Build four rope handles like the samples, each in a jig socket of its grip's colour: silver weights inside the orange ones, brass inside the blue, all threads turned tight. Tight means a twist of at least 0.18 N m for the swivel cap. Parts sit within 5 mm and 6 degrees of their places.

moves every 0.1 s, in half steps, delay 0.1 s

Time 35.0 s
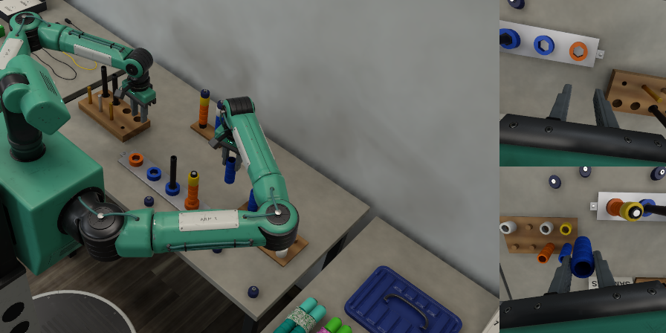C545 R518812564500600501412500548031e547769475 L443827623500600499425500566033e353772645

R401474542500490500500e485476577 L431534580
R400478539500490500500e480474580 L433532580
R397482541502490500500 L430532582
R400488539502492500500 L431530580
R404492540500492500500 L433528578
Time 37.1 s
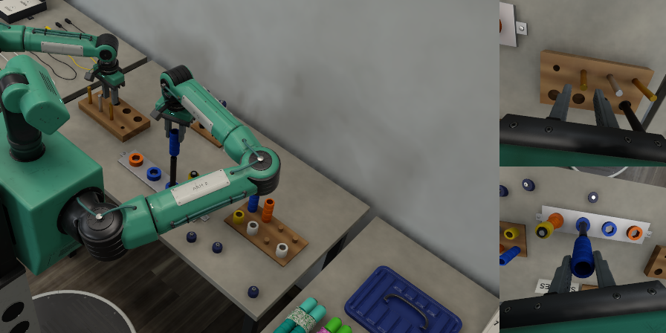C545 R479808580500600501407500538031e537763507 L416840655500600500425500566033e324779642

R497514497498500501500 L498516500500500502500
R497520497498508501500 L498522500
R499522498500514500500 L500524498
R501520496500518500500 L501518496
R501522496500520500500 L501510496500500500475
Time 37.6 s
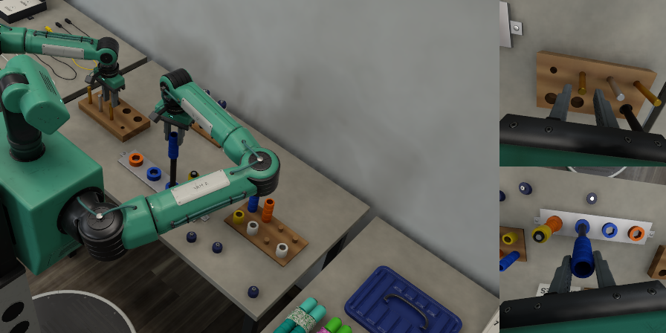C545 R478813580500600500410500543031e537765508 L416845655499600499425500566033e325781642

R501528496500520500500
R499536496502518500500 L500500498
R499550498502514500500
R500562498500508500500
R500572498500504500500e501536506 L500498498500500500495
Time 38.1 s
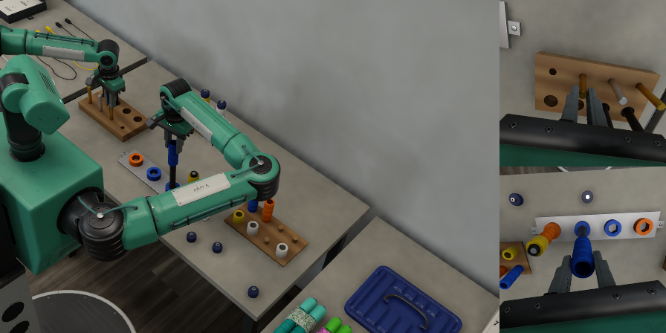C545 R478823580500600500418500557031e538771508 L416846655499600499425500566012e325781642

R499580498500504500500e501536504
R499576496500504500500
R499566498500504500500 L499494498
R499550498500504502500 L499486498
R500536498502506500500 L501474496
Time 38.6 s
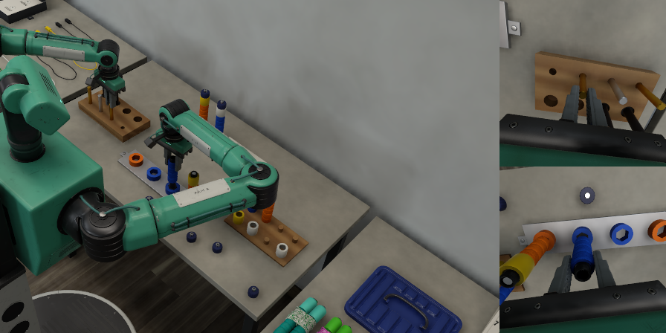C545 R478842580500600499420500560031e538780509 L416846655499600499425500566012e325781642

R499520496 L501456496
R499510496500504500515 L501438496
L504432491e504476501
L510432484e510474502
L524438469e523474506
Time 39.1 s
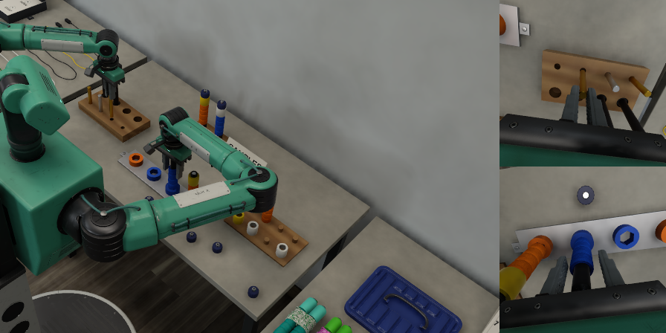C545 R478846580500600500422500562046e538781509 L417833654500600499425500566012e325776642

R500498498 L538440454
R500484498 L545446443
R501464496 L548452438
R501432496 L549460436
R502406499 L551462434500498498500
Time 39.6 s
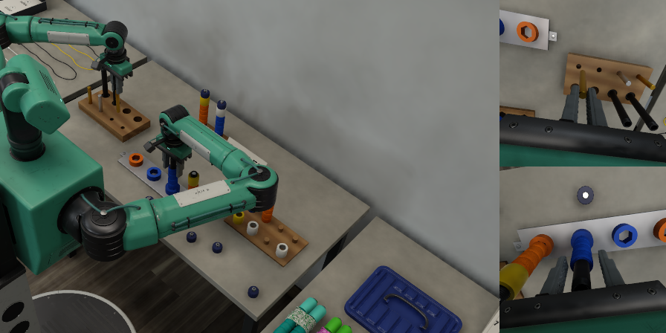C545 R478841580500600499422500562046e538777508 L427820642499600499425500566012e336771644

R507404496 L551466434e561476505
R515416489 L552468432e563476503
R540446473 L554470433e565478502
R567472455 L554472433e570478499
R587498441500502500500 L554474433
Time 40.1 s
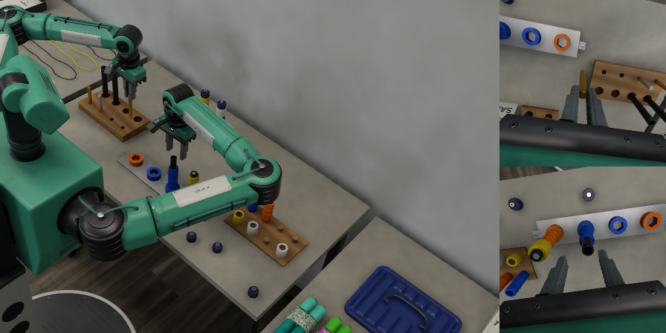C545 R484822577500600500422500562046e541769499 L441812625500600500424500565012e352764645

R593514439 L554474431
R593526439500502500500 L554476431
R591532440e519518406 L552478432
R591536440 L552478432
R589536441 L552480432e573476481
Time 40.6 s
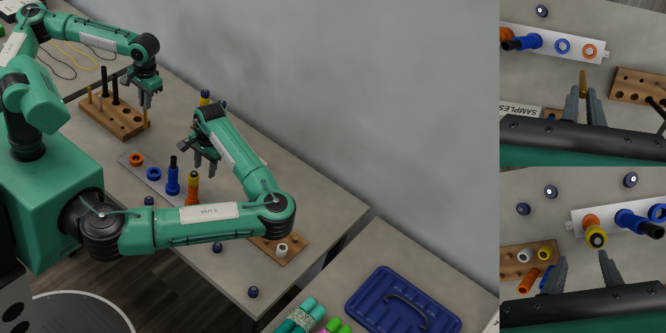C545 R508827562499600500423499563046e548774474 L455806608499600500424500565012e371760642

R590538442500502498500 L554480433e578476476
R589540441 L552482432
R589542441 L552484432
R586542443500502500500 L551486434
R586542445 L548490438
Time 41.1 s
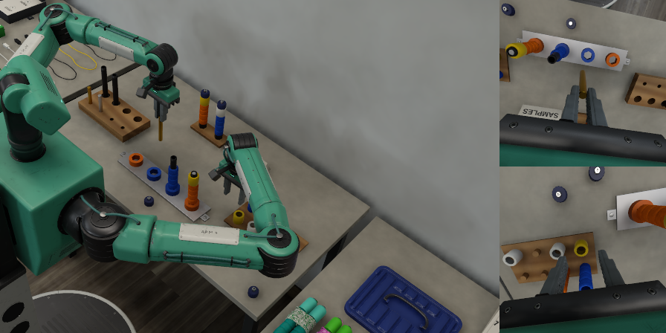C545 R532838547499600501423499564046e548780452 L469802591499600500424500565012e391755635

R586544445 L543492443
R588542445 L531498458
R586542443500502498500e490508456 L518502476
R583540446e491506463 L505504489
R580538450e491510469 L499500498
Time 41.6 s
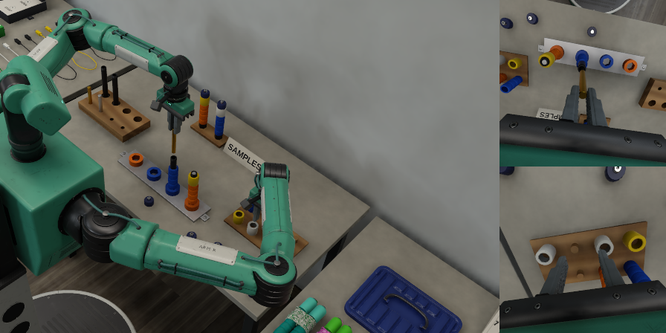C545 R556850532499600501424499565046e545783438 L479802580500600500424500565012e401754630

R562530458e495506480
R542518471e497502489
R520508486
hold
hold
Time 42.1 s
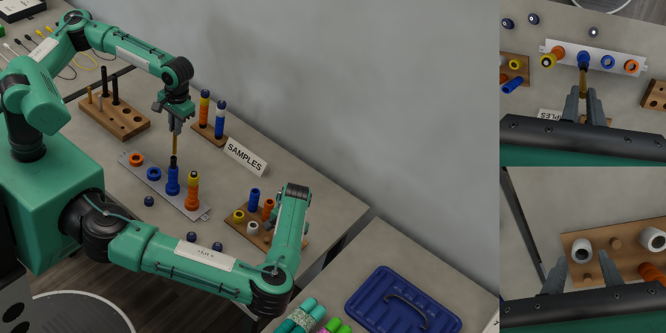C545 R568856525500600501424499565046e544784435 L479802580500600500424500565012e401754630

hold
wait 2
R495496503 L494498501
R493496502 L493498502
hold
hold
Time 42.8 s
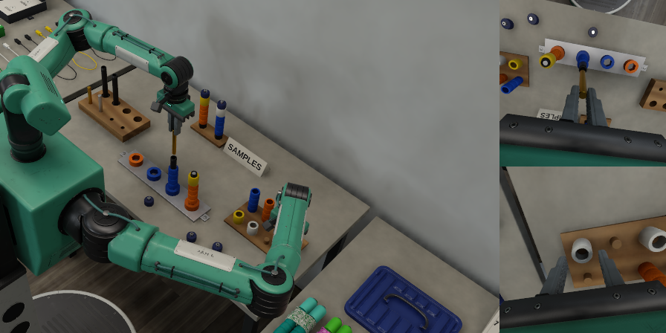C545 R568856525500600501424499565046e544784435 L478802580500600500424500565012e400754630

hold
R500510498 L497504497
R500522498 L497512495502500500500e505500497
R499532498 L497518497
R498530500 L497518497
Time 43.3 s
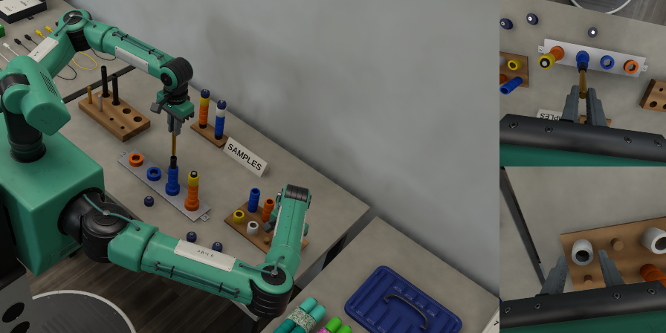C545 R568859525500600501424499565046e544785435 L478804580499600500424499565012e401754630

R498524500 L496520499
R496514501500500498482 L496522499
L496528501
L496534499
L498544500
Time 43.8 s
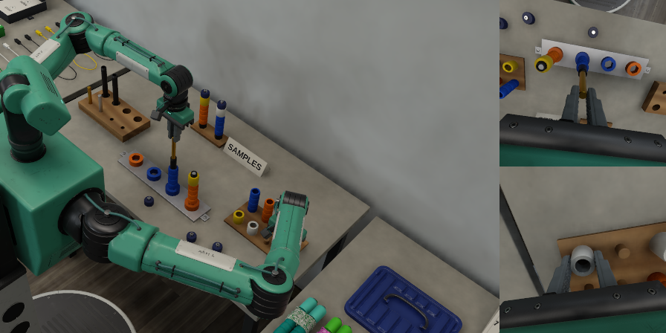C545 R568864525501600501424500565034e544786436 L478811580499600501424499565012e401759631

L498554500
R498498500500500500493 L498560501
R498496500500500500504 L496556499e505528503
R498486500 L496544499e503522503
R498472500 L496530499e504518501
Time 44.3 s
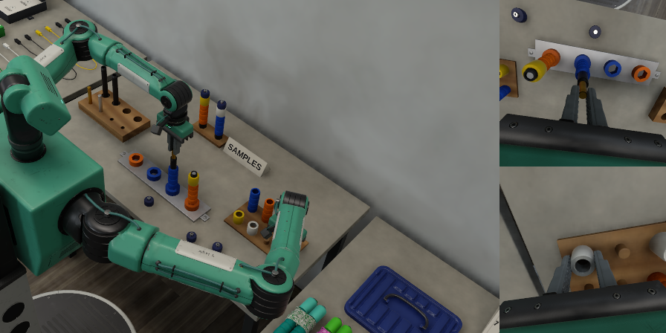C545 R568864525500600501424500565034e544786436 L478825580499600500424499565012e402766632

R496450499 L496516499e502510500
R494428501 L498508501500500500521
R484418506
R471418516500498500500
R456422528500496500500
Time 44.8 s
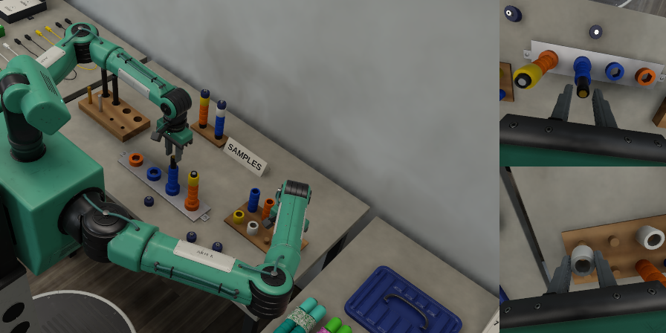C545 R566849526501600502424499565034e544782434 L478829580499600501424499565033e402767632

R444432534498494500500 L496496499
R437442538498494500500 L496482499
R432448541500492500500 L496466499
R427454544500492502500e510482544 L494448507
R425462543500492502500 L487438518
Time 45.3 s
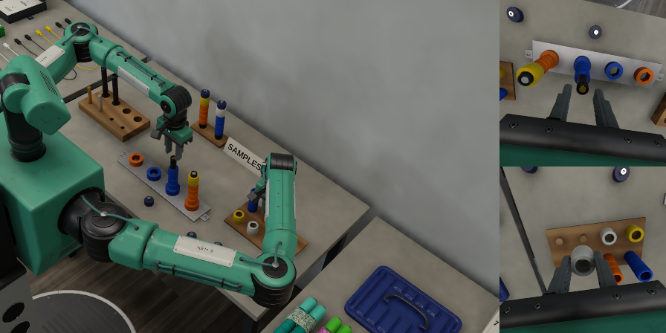C545 R551833535501600501420500561034e546778442 L478824580499600500424499565033e401764632

R425466545500492500500 L471442544
R423468547500492500500 L452456569e435484529
R420472548500490500500 L442476585e417490535
R420474548500490500500 L441488590
R423478547502492500500 L440498592
